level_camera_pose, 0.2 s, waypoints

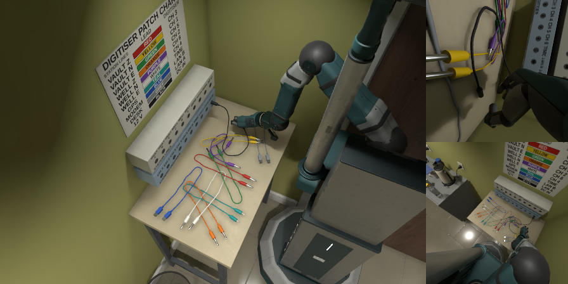R 88 1109 897, -11 63 77, -99 0 -14, 17, tips 17 23 107, 18 68 108, 6 43 74. Base. Camera 2004, -3 82 57, 100 4 0
R522777474489563577401500486017t500500500i500500500m500500500 B500500500

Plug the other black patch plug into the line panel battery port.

R522777474489563577401500486014t500503500
